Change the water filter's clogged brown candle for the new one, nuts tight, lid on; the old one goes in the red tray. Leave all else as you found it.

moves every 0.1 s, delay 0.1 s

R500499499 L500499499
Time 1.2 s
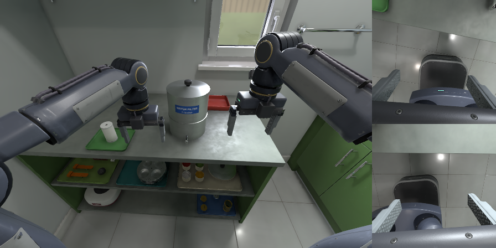C538 R548576336500600500600500504110e573539265 L464590341500600500600500504110e430539271 E498538

R500497499 L500497499
R500492499e500493500 L500492499e500493500
R499485499e500484500 L500485499e500484500
R500478499e500478500 L500478499e500478500
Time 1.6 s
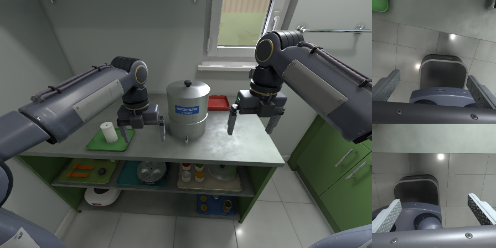C538 R548574334500600500600500504110e573540264 L464589340500600499600500503110e430540270 E498538

R500473499e499478502 L499473499e500478501
R500474499e499479502 L500473499e500479501
R499476499e500478501 L500476499e500478500
R500477499e500478501 L500478499e501478500
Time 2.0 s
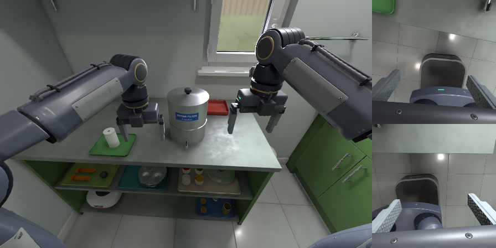C538 R548573336500600500600500504110e574540267 L465587342500600499600500504110e431540272 E498538

R500478499e500479500 L499478499e500479500
R500478499e500479500 L500478499e500479500
R500479499e500479500 L500478499e500479500
R500479499e500479500 L500479499e500479500
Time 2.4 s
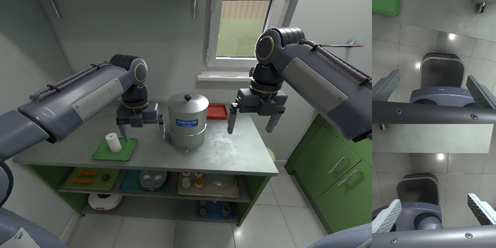C538 R549572335500600500600500503110e574538265 L465587341500600500600500503110e431538271 E498538

R500478499e500478500 L500478499e500478500
R500480499e500478500 L500480499e500478500
R500484499e501478498 L500484499e499478500
R500491498e501486499 L499491499e499486500
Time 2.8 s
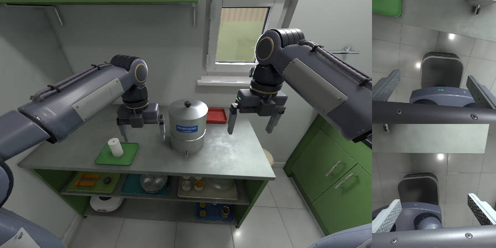C538 R550574336500600500600500505110e576540266 L466588340500600500600500505110e433540270 E498538

hold
hold
hold
hold
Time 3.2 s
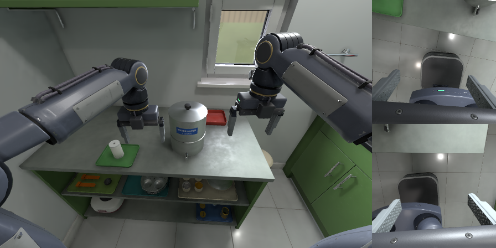C538 R549574337500600500600500503110e575537266 L465588343500600499600500503110e431537273 E498538

R499499499
B501499503
B503497511
B506495522
B510492534
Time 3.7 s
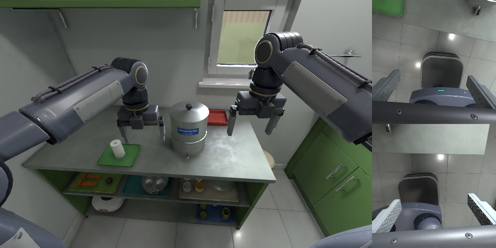C538 R548573338500600500600500504110e575537267 L465588343500600500600500504110e431537274 E498538

B513490545
B517488556
B519486563
B521484570
